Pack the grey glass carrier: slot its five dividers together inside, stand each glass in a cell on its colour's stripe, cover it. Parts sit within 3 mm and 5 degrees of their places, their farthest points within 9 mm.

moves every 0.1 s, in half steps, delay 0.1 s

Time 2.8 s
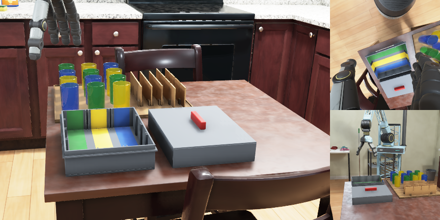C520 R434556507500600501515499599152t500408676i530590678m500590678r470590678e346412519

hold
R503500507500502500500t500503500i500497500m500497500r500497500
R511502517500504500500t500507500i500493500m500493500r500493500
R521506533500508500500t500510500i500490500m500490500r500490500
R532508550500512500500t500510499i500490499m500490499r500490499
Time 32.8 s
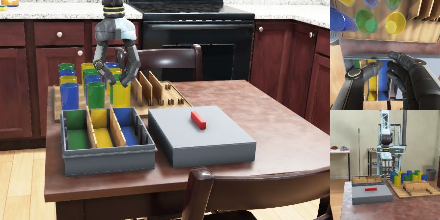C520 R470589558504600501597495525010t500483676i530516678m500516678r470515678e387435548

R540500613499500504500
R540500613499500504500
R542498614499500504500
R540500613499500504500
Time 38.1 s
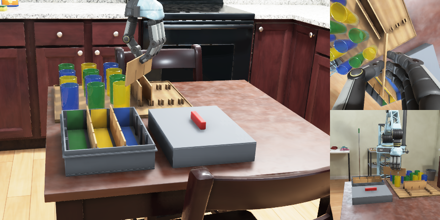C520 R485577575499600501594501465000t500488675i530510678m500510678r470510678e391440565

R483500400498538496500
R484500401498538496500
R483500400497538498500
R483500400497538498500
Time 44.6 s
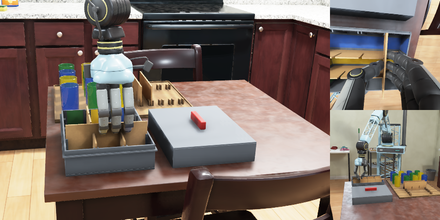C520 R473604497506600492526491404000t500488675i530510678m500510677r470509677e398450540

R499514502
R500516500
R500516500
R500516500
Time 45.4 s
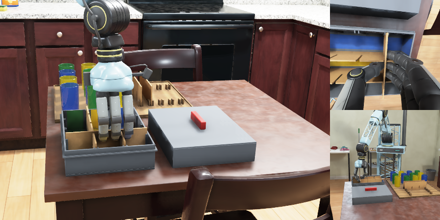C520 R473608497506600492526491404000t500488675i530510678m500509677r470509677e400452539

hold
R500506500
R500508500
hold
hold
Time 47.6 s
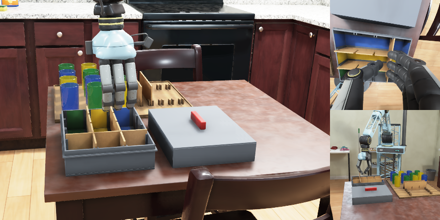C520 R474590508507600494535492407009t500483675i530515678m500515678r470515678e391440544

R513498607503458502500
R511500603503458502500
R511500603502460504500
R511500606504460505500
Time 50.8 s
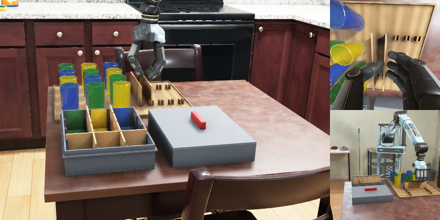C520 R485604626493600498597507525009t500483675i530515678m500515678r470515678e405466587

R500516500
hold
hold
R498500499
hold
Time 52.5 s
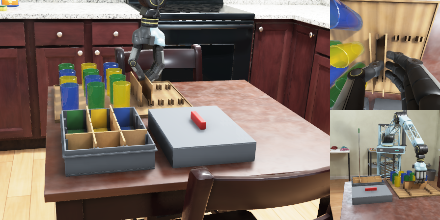C520 R486605626493600498597507525000t500488675i530510678m500510678r470510678e405467587

R499404494
R498400492i500490496
R494412472500504500500
R491430441500512500500
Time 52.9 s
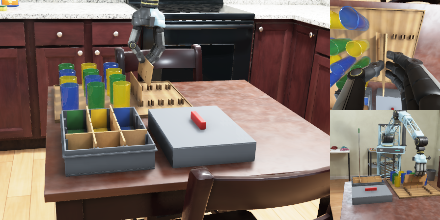C520 R485588625494600498597506525000t500488675i530509678m500510678r470510678e400457585

R486454416500524500500
R487474407501534498500
R486490409501538498500
R486496409499540497500
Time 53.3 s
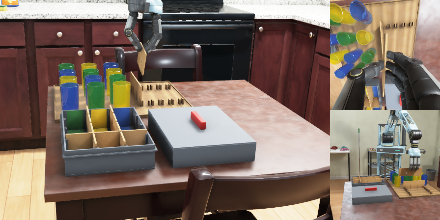C520 R483577611495600500599505511000t500488675i530509678m500510678r470510678e394446577

R486498409499540497500
R483500410499540497500
R485500411499540497500
R486500409498540496500
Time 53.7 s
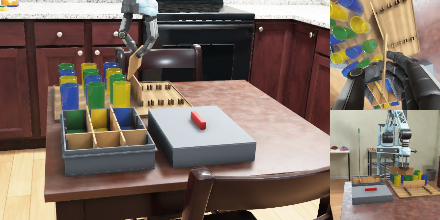C520 R480576593497600501598503483000t500488675i530509678m500510678r470510678e390440570

R485500411498540496500
R485500411499540497500
R486500409498540499500
R486500409497540498500
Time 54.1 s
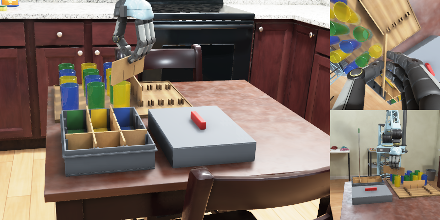C520 R478576574500600501590500455000t500488675i530509678m500510678r470510678e387435565

R486500412497540498500
R486500412497540498500
R486500409497540498500
R485502411497540498500
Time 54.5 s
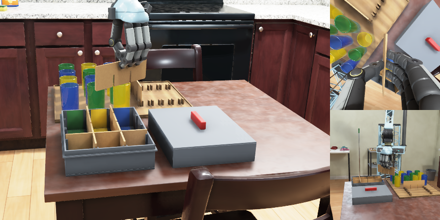C520 R475576556502600499573498432000t500488675i530509678m500510678r470510678e385433561

R486500412497540498500
R485500411497540498500
R486502409497540498500
R486506409496540499500
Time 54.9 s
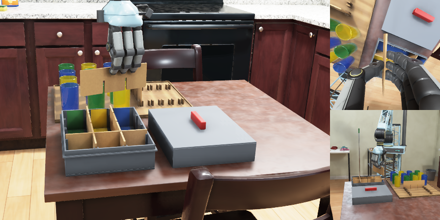C520 R472577538503600496551496414000t500488675i530509678m500510678r470510678e384432558

R488518410496534499500
R486536412496526499500
R488544427498516499500
R493544457
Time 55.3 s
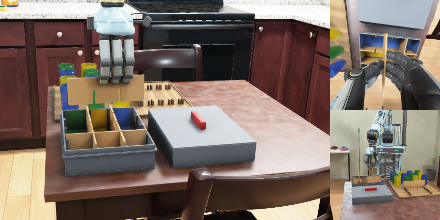C520 R470580519502600493529493404000t500488675i530509678m500510678r470510678e386434553

R497534483
hold
R500504500
hold
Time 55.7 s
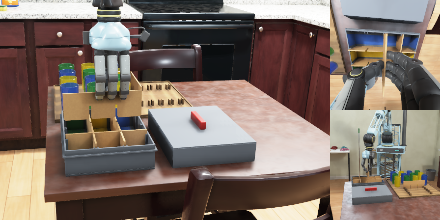C520 R469587514502600493526493404000t500488675i530509678m500510678r470510678e389438550

hold
R502508501498502499500
R503518502496504499500
R503524502496502499500
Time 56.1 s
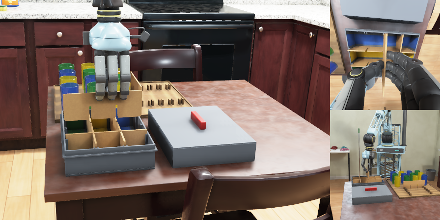C520 R469588513502600493526492404000t500488675i530509678m500510678r470510678e390438550

R502524501
R498524499
R498526499i500489495m500491496
R500528500
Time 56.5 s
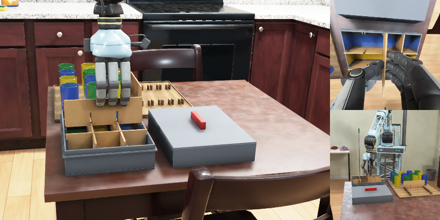C520 R469592514502600491525491404000t500488675i530509678m500510678r470510677e392441552

R500524500
R500516500
hold
hold
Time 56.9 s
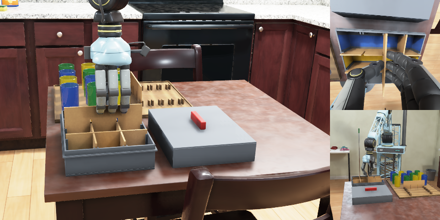C520 R469597513502600491525490404000t500488675i530509678m500510678r470510677e394443551

hold
R499508502
R499518502
R500524500
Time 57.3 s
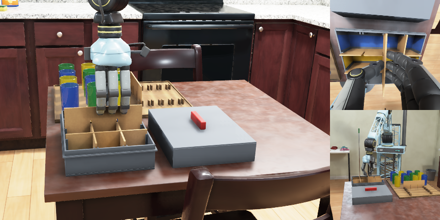C520 R469597514502600491525490404000t500488675i530509678m500510678r470510677e394443551

R500526500
R500526500
R500526500
R500526500
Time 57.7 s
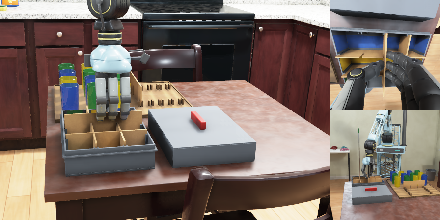C520 R469602514502600491525490404000t500488675i530509678m500510678r470510677e397446551

R500526500
R500524500
R500522500
R500516500
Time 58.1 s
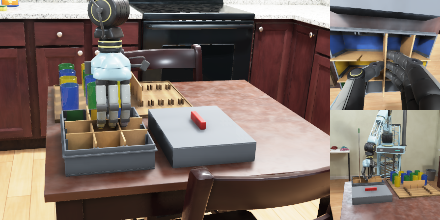C520 R469607514502600491525490404000t500488675i530509678m500510678r470510677e399449550

hold
Rt500515493
hold
hold
R500500500
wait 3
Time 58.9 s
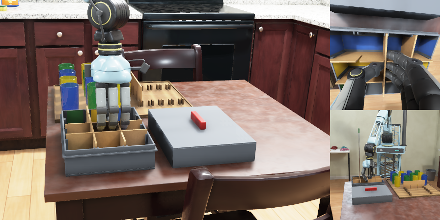C520 R469608514502600491525490404000t500488675i530509678m500510677r470510677e399449550

R500500500
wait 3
R500504500t500511495i500492496m500494497r500493497
R500506500t500503499i500498499m500498499r500498499
Rt500499500i500501500m500501500r500501500
hold
Rt500499500i500501500m500501500r500501500
R500500500t500499500m500501500r500501500
R500484500t500497500i500502500m500502500r500502500
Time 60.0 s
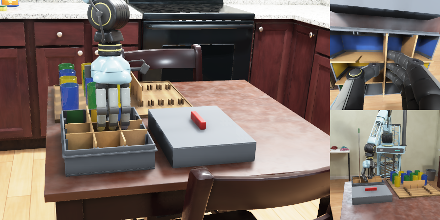C520 R469608514502600491525490404002t500486675i530511678m500511678r470512678e400450550

R500464500i500502500
R499438502
R499422509500498500500
R502428533502492501500i500502500m500502500r500501500
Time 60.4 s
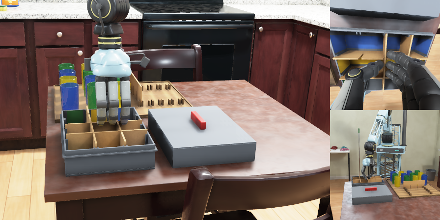C520 R469602514503600491525490404006t500484675i530513678m500513678r470513678e396446551

R504446560502482501500r500502500
R506468578503472502500t500499501
R506482585503464502500
R507492587503460502500
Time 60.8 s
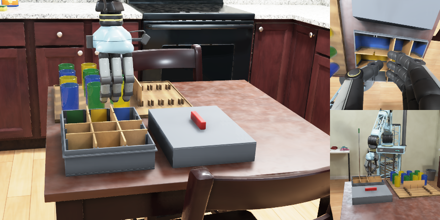C520 R470590524503600492536492407008t500483675i530515678m500515678r470515678e390438555

R506500588503460502500
R506500588503460502500
R507500587503460502500
R507498587505460503500
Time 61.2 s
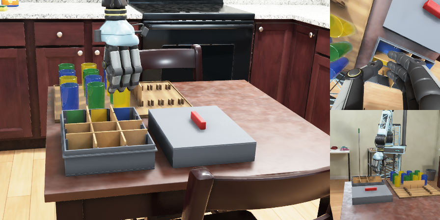C520 R471589542503600495560494420009t500482676i530515678m500515678r470515678e389437559

R507500587505460503500
R507500587503460502500
R506500588502460504500
R506500588502460504500
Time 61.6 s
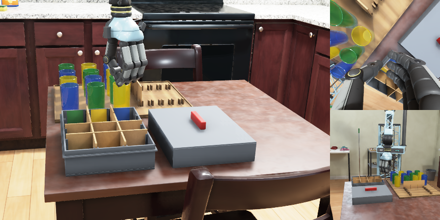C520 R472589560502600499580497440010t500482676i530515678m500515678r470515678e389437562

R507500587502460504500
R507500587502460504500
R509498588502460504500
R507500587502460504500
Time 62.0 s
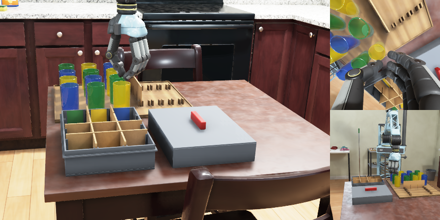C520 R474589578500600500594500466010t500482676i530515678m500515678r470515678e391440567

R507500587502460504500
R505500587501462503500
R506498588501462503500
R506500588499460504500
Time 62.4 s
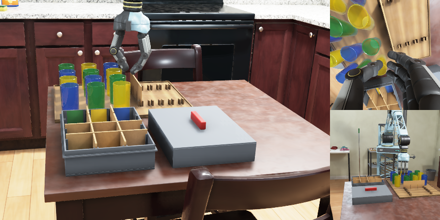C520 R475589595497600500600503493010t500482676i530515678m500515678r470515678e393443572

R508504589499460504500
R507510594501468503500
R506518593501476503500
R505528568
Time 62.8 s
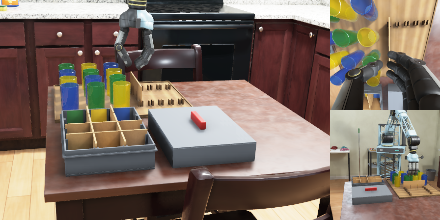C520 R476590614494600499598506519010t500482676i530515678m500515678r470515678e396449579

R505534539500494500500
R501522513
R501508503501500498500
R500498500
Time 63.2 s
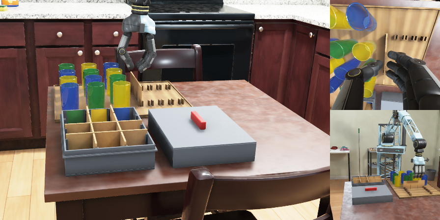C520 R477596624493600498596507526010t500482676i530515678m500515678r470515678e399455585

hold
hold
hold
R500516500
R498532499
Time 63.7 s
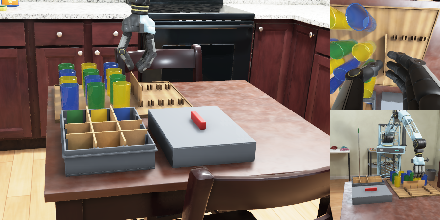C520 R477596624494600498596507525010t500482676i530515678m500515678r470515678e399455585

R498544499
R499542497
R501536498
R500530500
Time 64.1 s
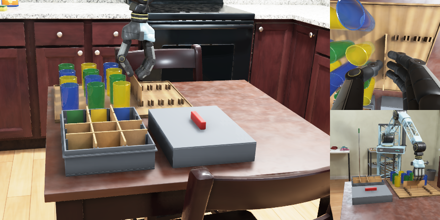C520 R477603624493600498596507525010t500482676i530515678m500515678r470515678e401459585

R499518502
R500506500
hold
hold
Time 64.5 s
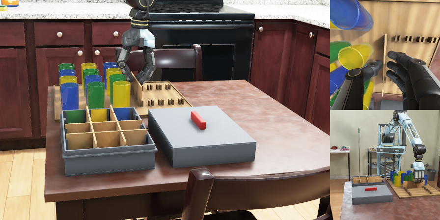C520 R477607624493600498596507525010t500482676i530515678m500515678r470515678e402462586

hold
Rt500504500i500496500m500497500r500497500
Rt500505500i500494500m500496500r500496500
Rt500505500m500496500r500496500
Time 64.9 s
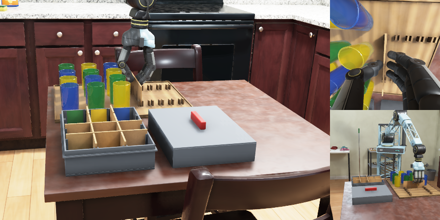C520 R477607624494600498596507525007t500484676i530513678m500514678r470514678e402462586

Rt500505500i500494500m500495500r500495500
Rt500500499i500499499m500495500r500495500
Rt500502499i500498499m500499500r500500499
Rt500509496i500495498m500498499r500498499
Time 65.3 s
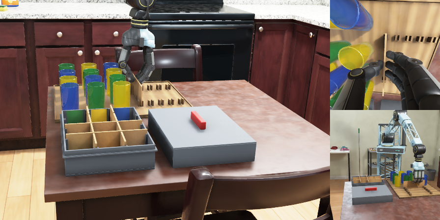C520 R477607624494600498597507525001t500485677i530510679m500510679r470510678e402462586

R500496500t500517493i500492497m500495497r500495498
R500482500t500521490i500489495m500491495r500491496
R498462499t500519491
R498434499i500488495r500491496
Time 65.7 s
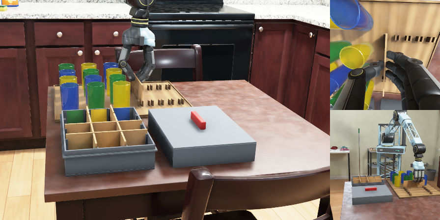C520 R477605624494600498597507525000t500488676i530510678m500510678r470510678e402461586

R498412499
R499402494
R496406485499502502500
R493422460500510500500
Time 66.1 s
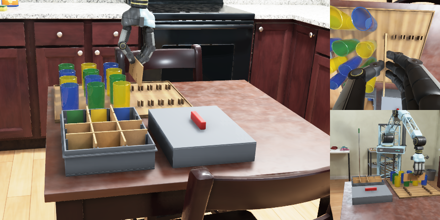C520 R477588623494600498597506525000t500488676i530509678m500510677r470510678e397452584

R491442437500520500500
R489464423501530498500
R489482426501536498500
R489492426501540498500
